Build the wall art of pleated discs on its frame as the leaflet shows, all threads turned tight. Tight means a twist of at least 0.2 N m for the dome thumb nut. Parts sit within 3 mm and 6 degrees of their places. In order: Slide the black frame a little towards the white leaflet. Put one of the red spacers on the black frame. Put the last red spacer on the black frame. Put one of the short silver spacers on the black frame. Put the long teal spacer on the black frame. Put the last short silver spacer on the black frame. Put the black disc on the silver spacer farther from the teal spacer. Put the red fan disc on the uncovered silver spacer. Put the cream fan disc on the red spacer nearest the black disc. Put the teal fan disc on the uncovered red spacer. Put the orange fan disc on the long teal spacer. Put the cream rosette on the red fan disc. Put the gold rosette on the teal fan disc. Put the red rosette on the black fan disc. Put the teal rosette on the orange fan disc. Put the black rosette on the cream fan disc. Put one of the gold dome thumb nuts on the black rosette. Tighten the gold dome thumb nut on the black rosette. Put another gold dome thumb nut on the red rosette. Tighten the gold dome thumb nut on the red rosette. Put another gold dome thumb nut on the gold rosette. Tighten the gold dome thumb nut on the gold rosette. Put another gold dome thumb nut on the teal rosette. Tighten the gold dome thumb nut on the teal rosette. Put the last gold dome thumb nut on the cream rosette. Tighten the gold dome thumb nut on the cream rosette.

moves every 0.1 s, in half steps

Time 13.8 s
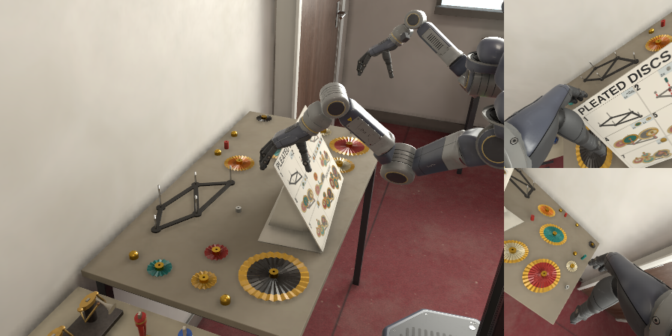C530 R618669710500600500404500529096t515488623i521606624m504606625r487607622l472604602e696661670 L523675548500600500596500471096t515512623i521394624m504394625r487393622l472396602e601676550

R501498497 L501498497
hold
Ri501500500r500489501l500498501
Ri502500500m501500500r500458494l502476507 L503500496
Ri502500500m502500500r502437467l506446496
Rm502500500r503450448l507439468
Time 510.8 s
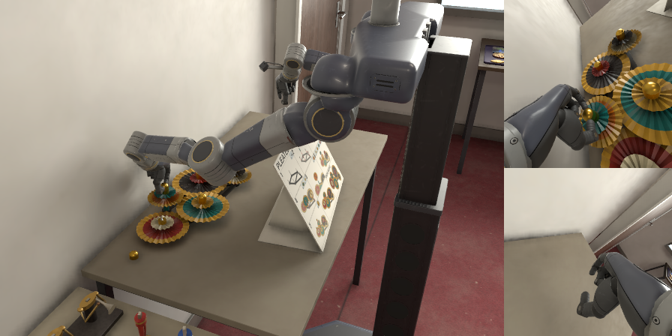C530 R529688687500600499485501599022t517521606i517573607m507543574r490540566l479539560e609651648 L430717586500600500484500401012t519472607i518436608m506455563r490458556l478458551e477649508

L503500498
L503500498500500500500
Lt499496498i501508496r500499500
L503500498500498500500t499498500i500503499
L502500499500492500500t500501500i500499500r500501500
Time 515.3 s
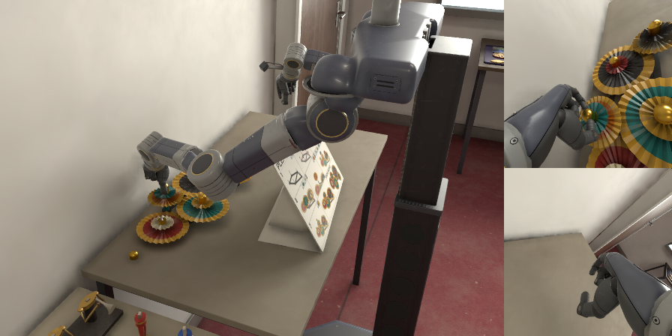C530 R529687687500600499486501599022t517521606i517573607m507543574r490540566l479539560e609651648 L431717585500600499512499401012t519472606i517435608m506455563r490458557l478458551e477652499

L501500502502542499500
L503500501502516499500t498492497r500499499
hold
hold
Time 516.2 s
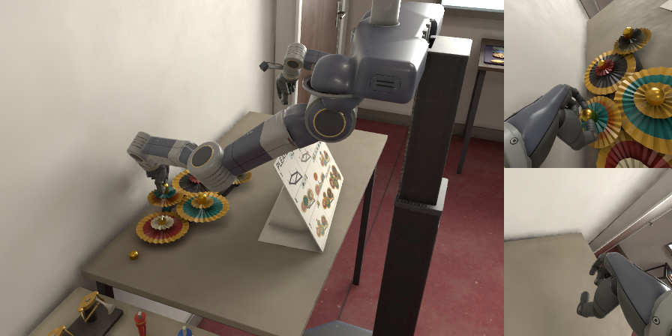C530 R529687687500600499486501599022t517521606i517573607m507543574r490540566l479539560e609651648 L431717585500600501493501400012t518472606i517435608m506455563r490457556l478458551e477650504

L502500499500490500500t500499500i500501500
L502500499497466499500t500501500i500499500
L501500497497442499500t500503500i500497500
L503500498500434500500t500504500i500496500
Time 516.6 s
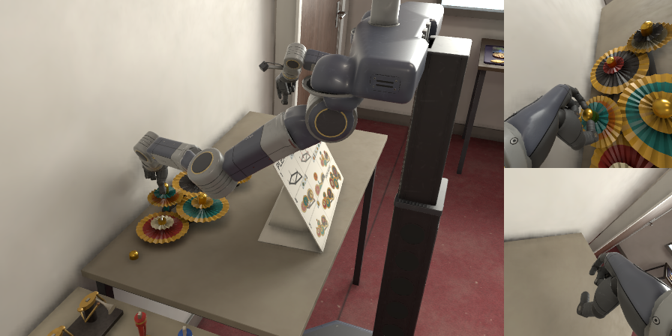C530 R529688687500600499485501599022t517521606i517573607m507543574r490540566l479539560e609651648 L430717585500600500518499402014t518473607i517434608m506455563r490457556l478458551e477652498

L506498498500436500500t500505501i500496500e500502471
L505498497500438500500t499503500i499497500
L502498496500438500500t499501500m500501504r500501504l501502502
L502500496500432500500m500500506l500501503
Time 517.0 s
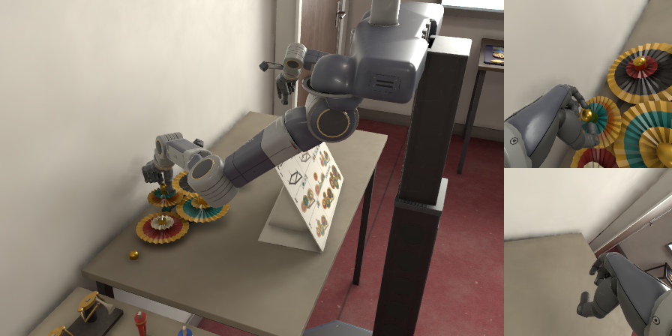C530 R529687687500600499486501599022t517521606i517573607m507543574r490540566l479539560e609651648 L431717585500600500561499421020t518478607i517429608m506455564r490457557l478458551e478654493

L501498497500424500500m500500506r500502507l501502505
L502498496500414500500m500500506r500500504l500501503e513514544
L502500496500406500500m500501505r500499503
L502500496500400500500m500501504r500500502l500500502e510496584
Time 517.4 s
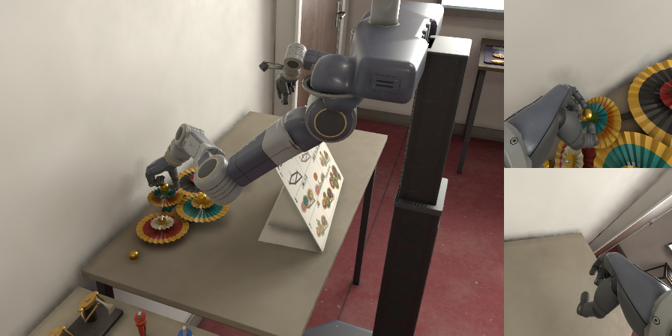C530 R529687687500600499486501599022t517521606i517573607m507543574r490540566l479539560e609651648 L431717585501600500593499463020t517478607i517429608m506456571r490459563l478460556e481657502

L503500498498398501500
L503498498498402501500
L505498497499408498500r500501501l500500502
L505498497499438498500
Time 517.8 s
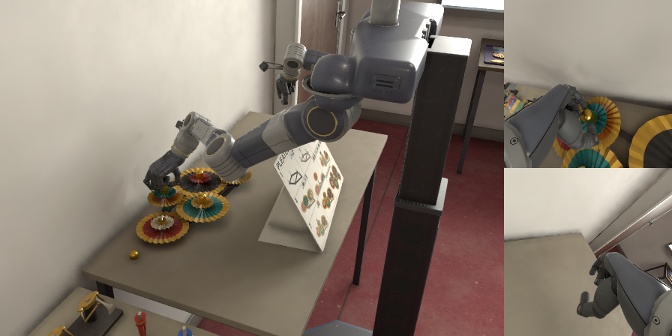C530 R529688687501600499485501599022t517521606i517573607m507543574r490540566l479539560e609651648 L431717585500600501590499543019t517477607i517429608m506457574r490459565l478460558e485653523

L505498497498476501500r500501501l501500501
Lr500500501l501501501
hold
hold
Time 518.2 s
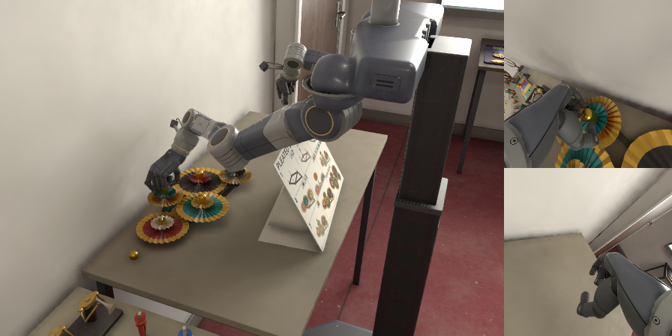C530 R529687687500600499485501599022t517521606i517573607m507543574r490540566l479539560e609651648 L432717585500600500585500553019t517477607i517429608m506457574r490460566l479461560e486651528

hold
L502498499500502500500t500493500i501507500
L502498499502504499500t500491500i501504500
L501498497502506499500t500497499i501503499m500500499r500500499l500500499
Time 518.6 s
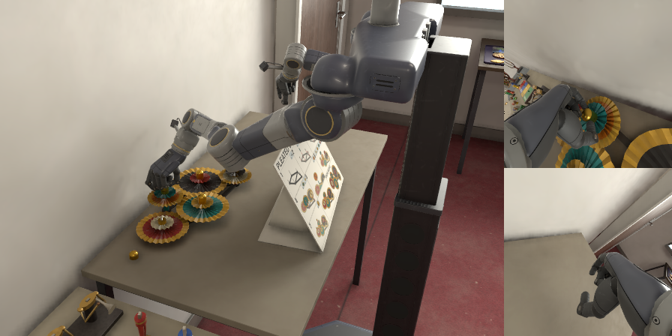C530 R529688687500600499486501599022t517521606i517573607m507543574r490540566l479539560e609651648 L432717585500600500586500552012t517472607i517433608m506457574r490460566l479461560e486651527

L502498496500506500500t500497497i501504497m500500497r500500497l500500497
L502500496500506500500t500495497i501507496l501500497
L501500497500512500500m500500497r500500497
L499498498500544500500t501494498i501507498m500500497r500500497l501499497e483512449
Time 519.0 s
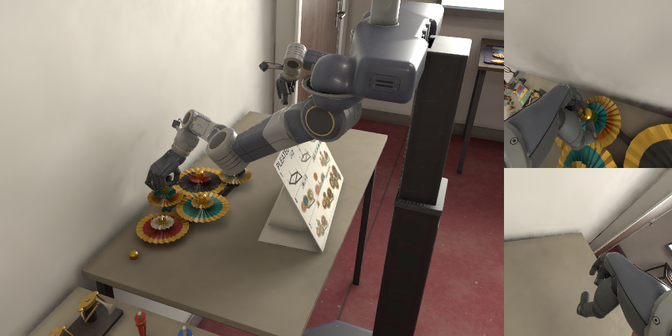C530 R529688687500600499485501599022t517521606i517573607m507543574r490540566l479539560e609651648 L432717585501600500589500546011t517471606i518434607m506457571r490460563l479461557e485652525

L498498497500578500500m500500497
L498498497503596501500t501493498i501507498m500500497r500500497l500500498
L499500498503598501500m500500497r500499497l500500498e485514405
L500500500500596500500
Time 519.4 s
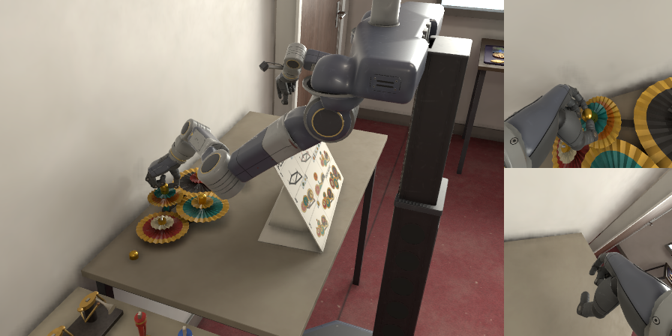C530 R529687687500600499485501599022t517521606i517573607m507543574r490540566l479539560e609651648 L431717585500600500598500482011t518472606i517435607m506456567r490460559l479460554e481657504

L500500500500596500500i501507497m500500497r500499497l500499498
L500500500502588499500
L500500500500578500500e483478475
L500500500500570500500m500499498r499499499l500499499
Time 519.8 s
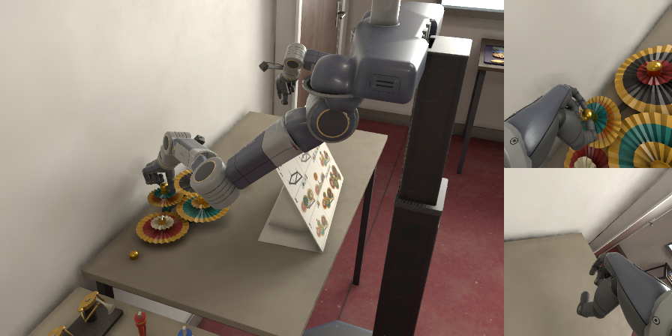C530 R529687687500600499485501599022t517521606i517573607m507543574r490540566l479539560e609651648 L431717585501600500566499425011t518472606i517435607m507456564r490459557l479459552e478654494

L500500500501564502500
L500500500501562502500
L500500500500560500500
L501500502499562498500
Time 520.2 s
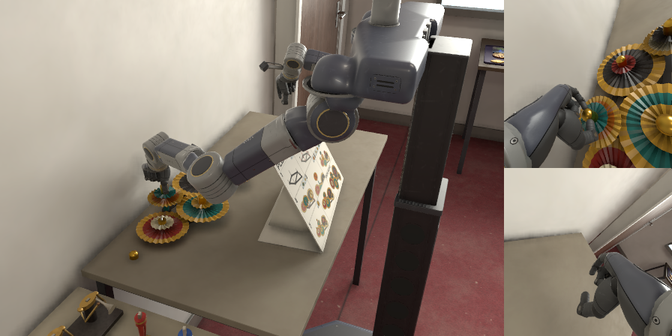C530 R529687687500600499486501599022t517521606i517573607m507543574r490540566l479539560e609651648 L431717585500600500525500403011t518472606i517435607m506455562r490458556l478459551e477652496

L501500502500564500500
L501498502502544499500
hold
hold
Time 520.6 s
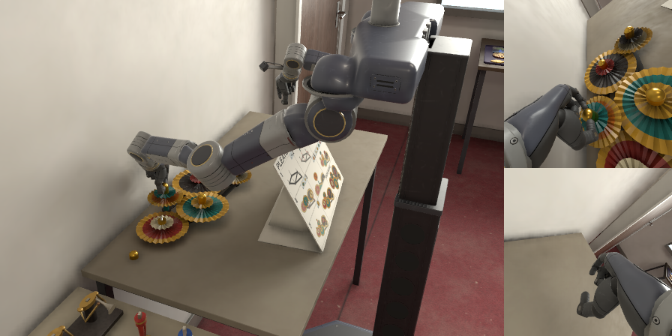C530 R529688687500600499485501599022t517521606i517573607m507543574r490540566l479539560e609651648 L431717586500600500494500400011t519472606i518435607m506455562r490458556l478459551e476650504

hold
L501498497500500500500
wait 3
L502498499500498500500t499495498i501505498r500499500
L503500501500492500500t500499500i500501500r500499500
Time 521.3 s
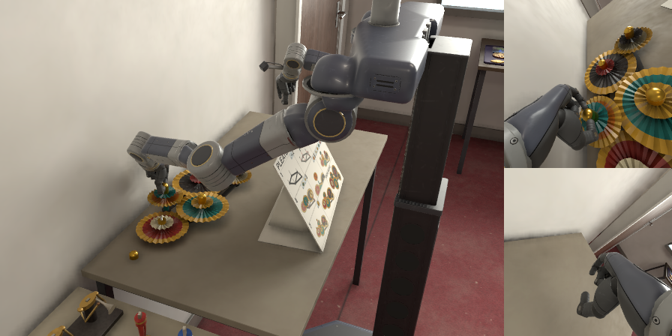C530 R529687687500600499486501599022t517521606i517573607m507543574r490540566l479539560e609651648 L431717586500600500494500400011t519472606i518435607m506455562r490458556l478459551e476650504

L502500499499466498500t500501500i500499500r500501500
L503500498499442498500t500503500i500497500r500501500
L505500497500434500500t500504500i500496500
L506498498500436500500t500504501i500496500e499502469
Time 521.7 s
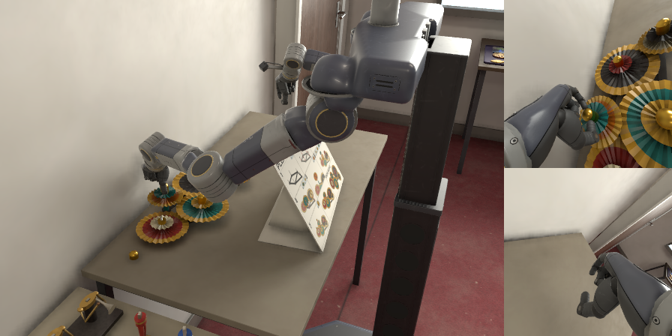C530 R528688687501600499485501599022t517521606i517573607m507543574r490540566l479539560e609651648 L430717585500600500524500403015t519474606i517433608m506455562r490459556l478459551e477653495

L505498497500438500500t499502500i499497500m500500501
L504500495500438500500m500501505r500500502l500501504
L502500496500432500500t499500499m500501506r500501506l500501503
L503498498500426500500t499500500m500500506r500501505l501503504
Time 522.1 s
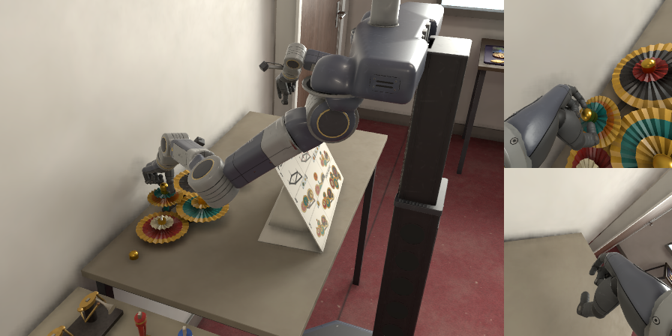C530 R529687687500600499486501599022t517521606i517573607m507543574r490540566l479539560e609651648 L431717585500600500571500429019t518477606i517429608m506457567r490459559l478460554e478654494

L501498497500414500500m500500506l501501504e512512547
L502498496500404500500m500500505r500500502l501501504
L502498496500400500500m500500504r500500502l500499503e510496584
L502500496500400500500r500500502l500500502
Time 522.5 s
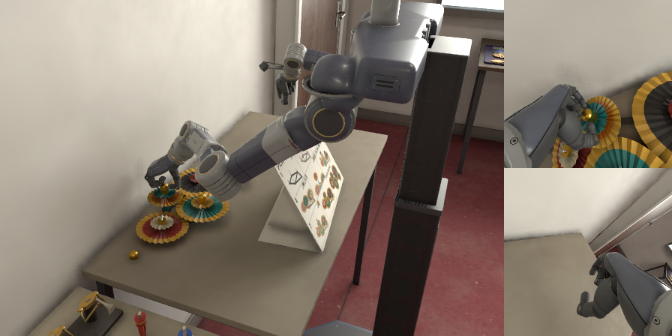C530 R529688687500600499486501599022t517521606i517573607m507543574r490540566l479539560e609651648 L431717585501600501600499490019t517477607i517429608m506457573r490460563l478461558e481656506

L503498498497402499500r500500502
L505500497497406499500r500500502
L505498497500438500500
L507498496500476500500
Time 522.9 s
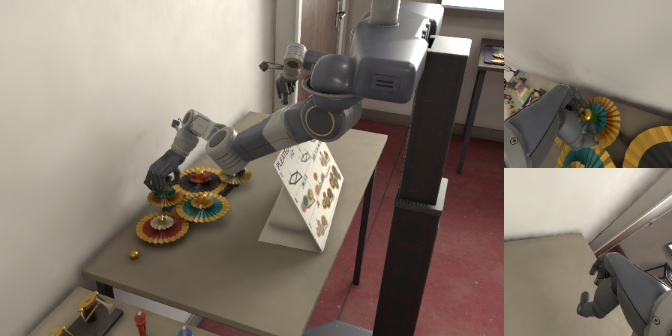C530 R529688687500600499485501599022t517521606i517573607m507543574r490540566l479539560e609651648 L431717585500600500588500548019t517477607i517429608m506456574r490460565l478461559e486651527

hold
hold
hold
hold
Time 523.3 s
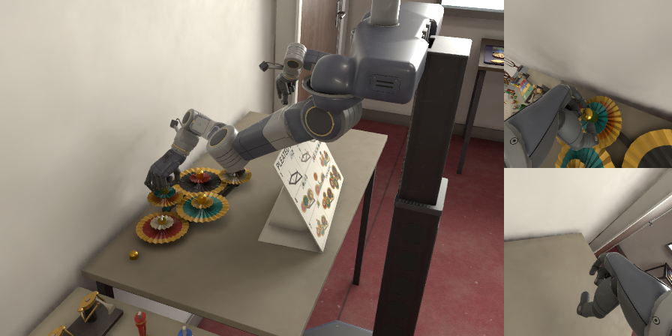C530 R529687687500600499485501599022t517521606i517573607m507543574r490540566l479539560e609651648 L432717585500600500585500553019t517477607i517429608m506456574r490460566l478461559e486651527

L500498500500502500500t501493500i501507500
L500498500500504500500t500492500i500504500
L501498497500506500500t500497499i501503499m500500499r500500499l501500499
L501498497500506500500t500496498i501504498m500500497r500500497l501500497
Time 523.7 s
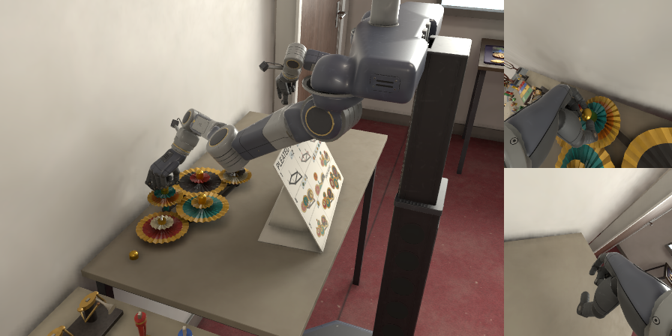C530 R529688687500600499486501599022t517521606i517573607m507543574r490540566l479539560e609651648 L432717585500600500586500550012t517472607i517433608m506456574r490460565l478461559e486651527

L501498497500506500500t500495497i501507497
L501498497500512500500m500500497r500500497l501500497
L498498497500544500500t501493498i501507498m500500497r500500497l501499497e482512447
L498498497502580499500m500500497
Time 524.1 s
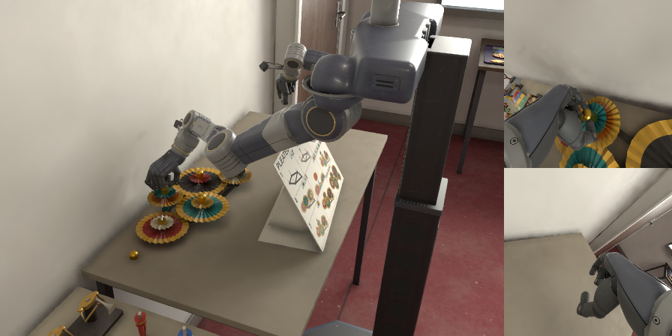C530 R529688687500600499485501599022t517521606i517573607m507543574r490540566l479539560e609651648 L431717585500600500594500535011t517472606i518435607m507456570r490460561l479461555e484653521

L498498497502596499500t501492497m500500497r500500497l500500498
L498500497500598500500m500500497r500499497l500500498e484512407
L499500498500598500500
L497500499502596499500m500500497r500499498l500499498e486492432
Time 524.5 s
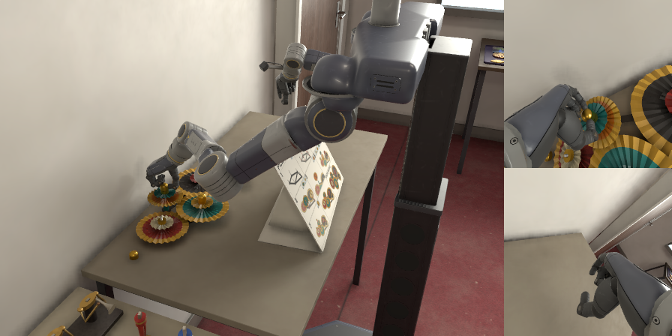C530 R529687687500600499486501599022t517521606i517573607m507543574r490540566l479539560e609651648 L431717585501600499593499464011t518472606i518435607m507456566r490459558l479460553e480656501

L497500499503588501500
L499500498503578501500
L497500499502570499500m500499498r500499499l500499499
L498500501500564500500
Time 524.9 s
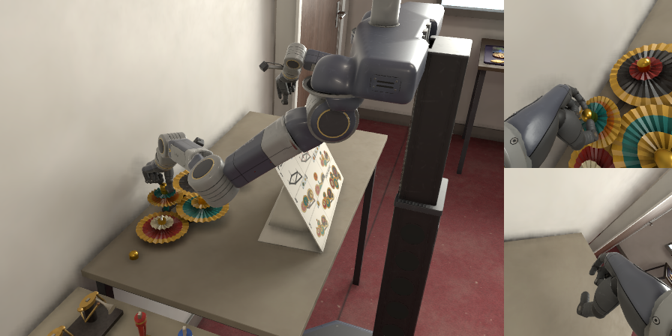C530 R529687687500600499485501599022t517521606i517573607m507543574r490540566l479539560e609651648 L431717585501600500556499417011t518472606i518435607m507456564r490459557l478459551e477653494

L498500501501562502500
L498500501503560501500t499492497r499499499
L498500501502562499500
L498500501500564500500
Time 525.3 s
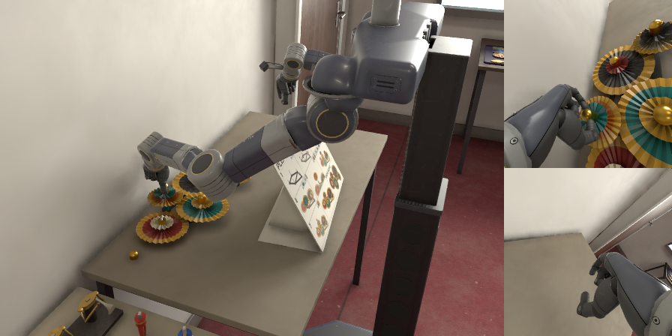C530 R529687687500600499485501599022t517521606i517573607m507543574r490540566l479539560e609651648 L431717585500600500513500401012t519472606i518435607m507455563r490457556l478459551e477652499

L499498503502542499500
L499498503502516499500
hold
hold
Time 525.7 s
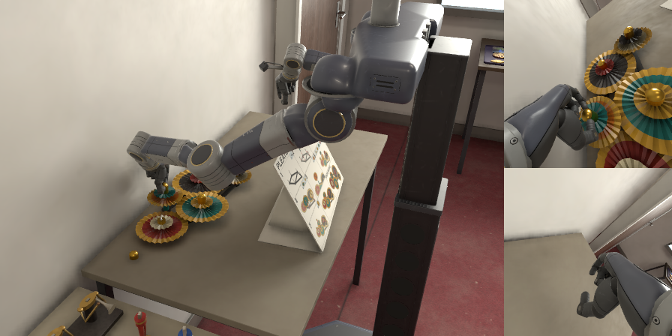C530 R529688687500600499485501599022t517521606i517573607m507543574r490540566l479539560e609651648 L431717586500600500493500400012t519472606i518435607m507455563r490457556l478459551e476650504

L501498497500500500500
hold
hold
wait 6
L502498499500498500500t499496499i500504499
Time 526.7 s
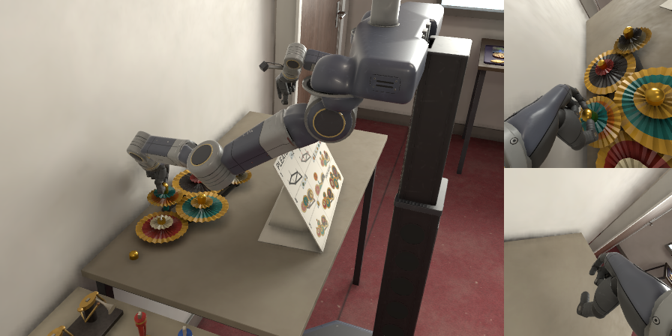C530 R529687687500600499485501599022t517521606i517573607m507543574r490540566l479539560e609651648 L431717586500600500493500400012t519472606i518435608m507455563r490457556l478459551e476650504

L502498499500490500500t500501500i500501500
L501500497500464500500t500502500i500498500
L499500496500442500500t500503500i500497500
L502498496500434500500t500504500i500496500
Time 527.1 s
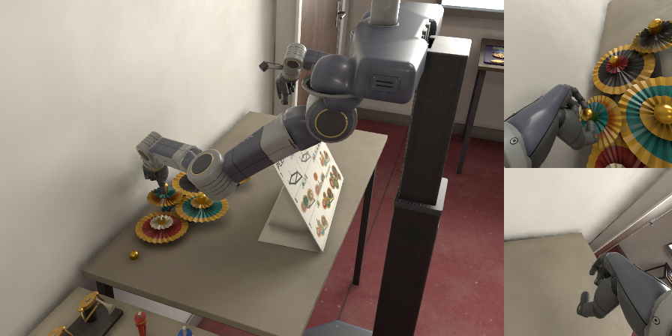C530 R529688687500600499485501599022t517521606i517573607m507543574r490540566l479539560e609651648 L430717586500600499524499403016t518474607i517432608m507455563r490457556l478459551e477652498

L503498498502436499500i500497500
L503498498502438499500t499502500m500501503r500501502l500501501e499500484
L502500496500438500500m500501507r501503503l501503503
L502498496500432500500m500502507r500502506l501502505
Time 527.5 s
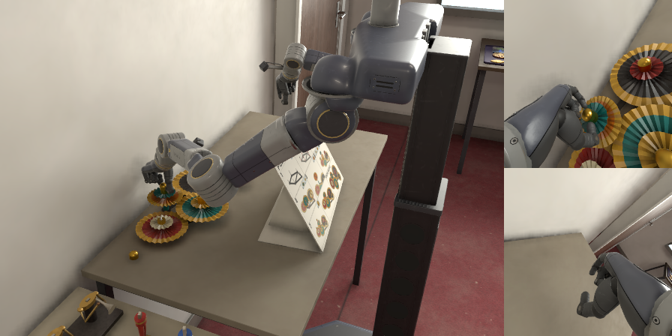C530 R529688687500600499486501599022t517521606i517573607m507543574r490540566l479539560e609651648 L431717585500600500566500425019t518477607i517430608m507456568r490460558l478461553e477653493

L502500496500424500500i499499500m500500506r500501504
L501498497500414500500m500500505r500500503e511512546
L502498496500406500500r500500502l500500502
L502498496498400501500r500500502
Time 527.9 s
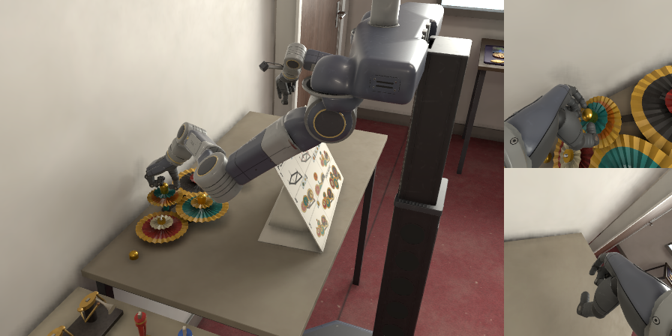C530 R529687687500600499486501599022t517521606i517573607m507543574r490540566l479539560e609651648 L431717585501600501598499481019t517477607i517429608m507457573r490460563l478461557e480656502

L503500498498398501500t499500500r500500502l500500502e515484603
L503498498500400500500r500500502
L503498498500406500500r500500502l501500502
L505500497499438498500m500500501r500500502
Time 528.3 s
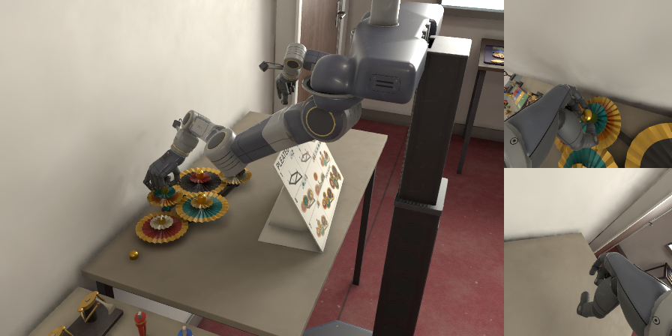C530 R529688687500600499485501599022t517521606i517573607m507543574r490540566l479539560e609651648 L431717585500600501587500549019t517477607i517429608m507457574r490460565l479461559e485652524

L505498497
L501498494500496500500
L501498494
Lt500497500i500503500
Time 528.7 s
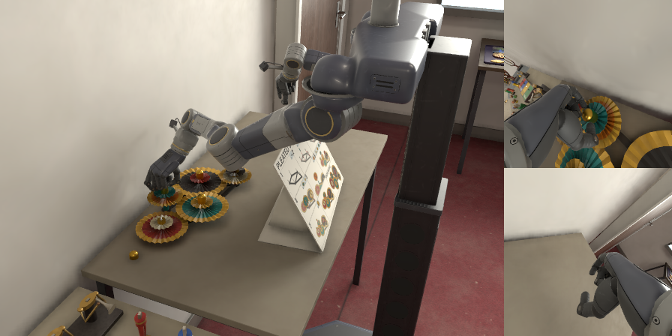C530 R529687687500600499485501599022t517521606i517573607m507543574r490540566l479539560e609651648 L431717585500600501585499553019t517477607i517429608m507457575r490460566l479461559e486650528

L502498496500502500500t501489500i501511500
L501498497500504500500t500498499i500502499m500500499
L499498496500506500500t500501500i500502500m499500500
L499500496500506500500t500501499i500503499m500500499
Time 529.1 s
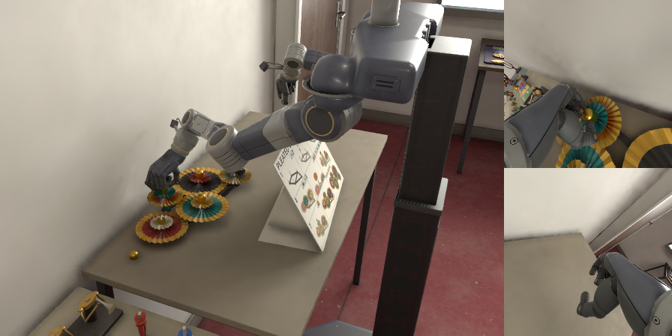C530 R529688687500600499486501599022t517521606i517573607m507543574r490540566l479539560e609651648 L431717585500600500586499550014t517474607i517434608m506457574r490460566l479461559e485651527

L499500496500506500500t501497498i501506498m500500497r500500497l500500498
L501498497500508500500t501493497i502508496
L501498497500536500500i501507497m500500497r500500497l501500497
L499498498500574500500t500493498i501508497m500500497r500500497l501499497e476522413
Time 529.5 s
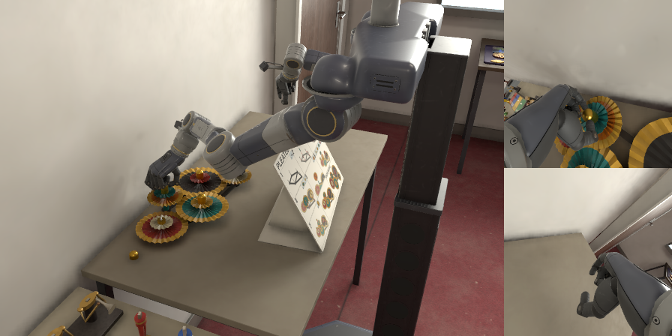C530 R529688687500600499485501599022t517521606i517573607m507543574r490540566l479539560e609651648 L431717585501600500592500539011t517473606i518436607m506457571r490460563l479461557e484653522

L498498497501594502500t500493498m500500497r500500497
L498500497502600499500m500500497r500500497l500500498
L499500498502600499500m500500497r500500497l500500498e487504415
L500500500500596500500
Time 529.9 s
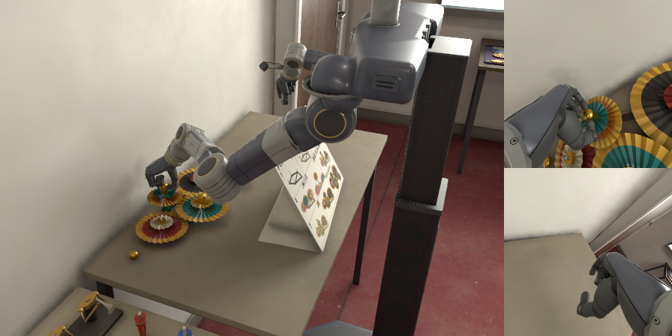C530 R529687687500600499485501599022t517521606i517573607m507543574r490540566l479539560e609651648 L431717585501600500591499459011t518472607i518436608m506457567r490460559l479460554e480656501

L502500499500588500500m500500497r500499498l500499498
L502500499502580499500
L502500499502572499500e486478486
L502500499503564501500m500499498r499499499l500499499
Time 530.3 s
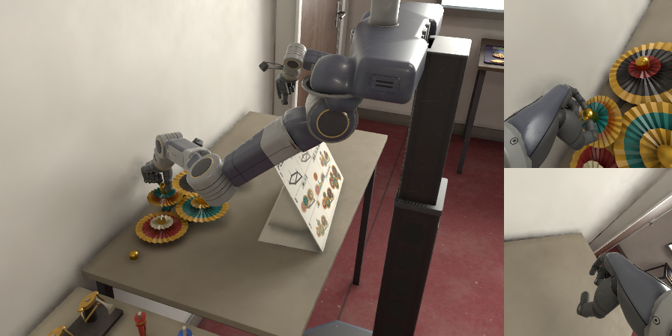C530 R529688687500600499486501599022t517521606i517573607m507543574r490540566l479539560e609651648 L430717585500600499553499415011t518472607i517435608m506457564r490459558l479459552e477653493

L502500499503560501500
L502500499500560500500
L501500497500562500500m500499500r500499499l500499499
L501500497500566500500
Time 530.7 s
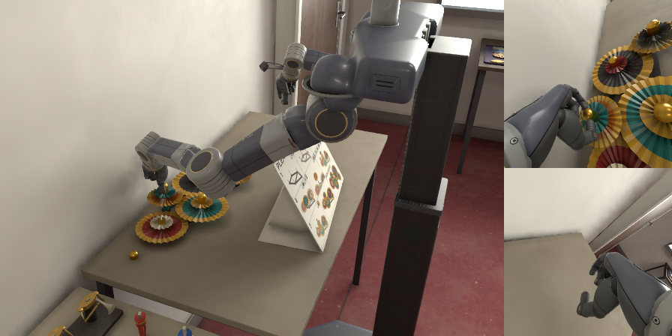C530 R529688687500600499486501599022t517521606i517573607m507543574r490540566l479539560e609651648 L430717586500600500510500400011t518472606i517435608m506455563r490458557l478458551e477651498

L503500498500548500500
L503498498500520500500
hold
hold
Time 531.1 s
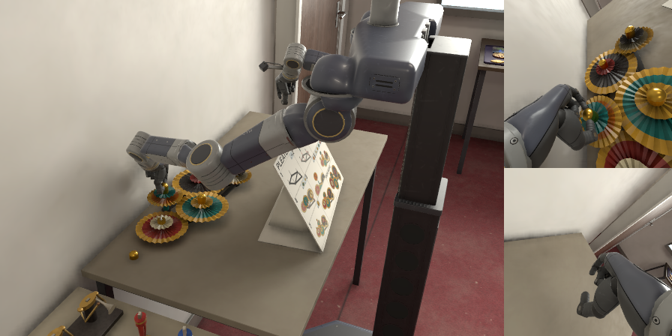C530 R528688687501600499485501599022t517521606i517573607m507543574r490540566l479539560e609651648 L430717586500600500494500400012t518472607i517435608m506455563r490458556l478458551e476649504

L502500496500498500500t499495498r500499499
L502500496500492500500t500498499i501504499r500499500
L501500494500466500500t500501500i500499500r500501500
L501500494500442500500t500502500i500498500r500501500e499510448
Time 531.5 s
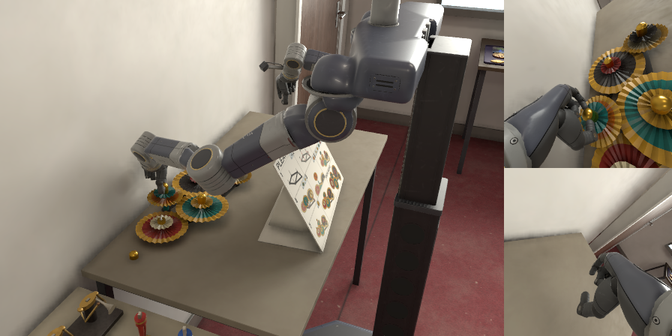C530 R529688687500600499486501599022t517521606i517573607m507543574r490540566l479539560e609651648 L430717586501600500512499401013t517472607i518434608m506455563r490458556l478458551e477651501

L501498494501436502500t500504501i499497500
L502498496501438502500t500505501i499497500
L503498498502438499500t500503500i500496500m500501504r500500503l500501501
L503498498501438497500i500497499m500502507r500501503l501503503
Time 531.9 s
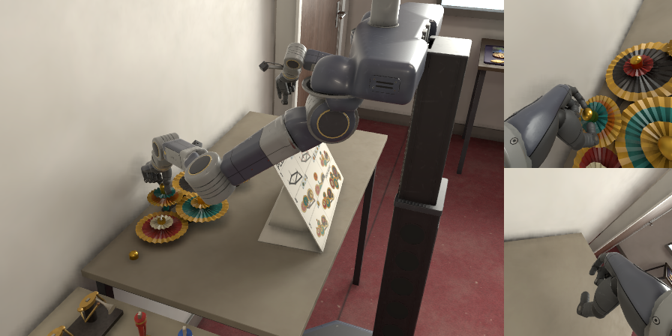C530 R529687687500600499485501599022t517521606i517573607m507543574r490540566l479539560e609651648 L430717585501600500556500417019t517477607i517430608m506456565r490458557l478458551e476651493

L502498496500434500500m500502508r500501507l501502505
L502498496500428500500m500500506
L501498497500418500500m500499504r500500503l500500502
L501498497498406501500r500500502l500500502e511506564
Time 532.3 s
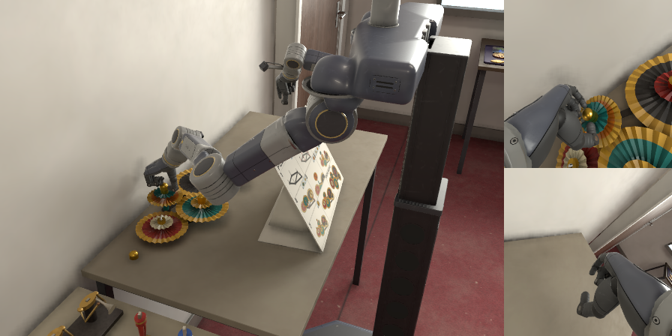C530 R529687687500600499486501599022t517521606i517573607m507543574r490540566l479539560e609651648 L431717585501600500592499461019t517477607i517429607m506456573r490459563l478460556e478655497

L502498496498400501500m500500502r500500502
L503498498500398500500l500500502
L503500498500402500500r500500502l500500502e520478607
L503500498498406501500
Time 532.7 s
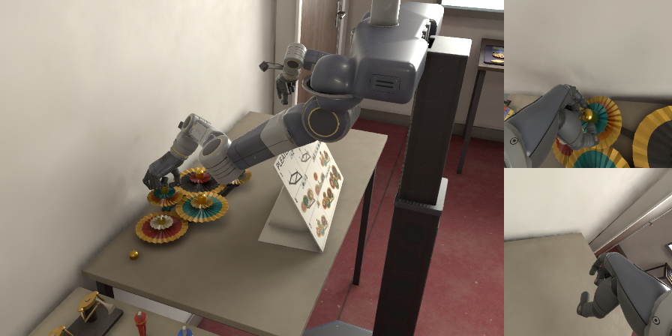C530 R529688687500600499485501599022t517521606i517573607m507543574r490540566l479539560e609651648 L431717585500600501594500534019t517477607i517429607m506456574r490459565l478460558e482653517

L505498497498434501500
L505498497499472498500
L501498494l501501501
hold
